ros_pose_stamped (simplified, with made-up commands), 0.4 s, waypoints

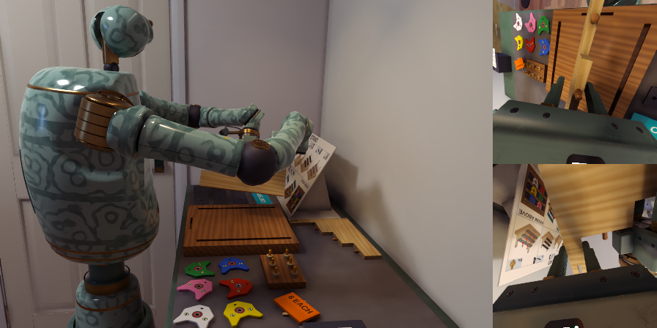R 552 79 242, 14 84 -52, -96 24 12, 29. L 420 66 174, -23 -49 -84, 15 84 -53, 40. Base. Camera 132 -1051 504, 25 94 -24, 97 -25 2
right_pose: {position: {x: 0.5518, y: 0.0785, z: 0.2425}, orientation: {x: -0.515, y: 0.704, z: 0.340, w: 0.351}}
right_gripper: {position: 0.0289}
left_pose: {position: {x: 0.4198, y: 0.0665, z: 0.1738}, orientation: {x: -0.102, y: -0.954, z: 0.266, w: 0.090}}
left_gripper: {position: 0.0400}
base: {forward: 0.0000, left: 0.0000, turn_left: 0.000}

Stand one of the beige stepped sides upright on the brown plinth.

right_pose: {position: {x: 0.5516, y: 0.0783, z: 0.2428}, orientation: {x: -0.515, y: 0.705, z: 0.341, w: 0.350}}
right_gripper: {position: 0.0189}
left_pose: {position: {x: 0.4196, y: 0.0658, z: 0.1743}, orientation: {x: -0.102, y: -0.954, z: 0.265, w: 0.090}}
left_gripper: {position: 0.0000}
